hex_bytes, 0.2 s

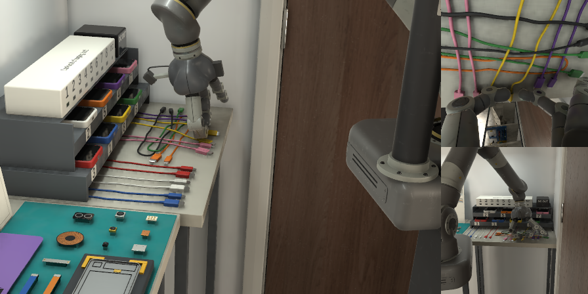R -11 553 1400, 22 97 11, 11 -14 98, 14, tips 0 -20 157, 30 122 159, 0 17 160, -30 122 159. Base. Camera 1415, 2 39 92, 100 -4 0

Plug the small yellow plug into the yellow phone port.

7FD83380D7E2817757E8C800800800800800800800800800800800800800800800
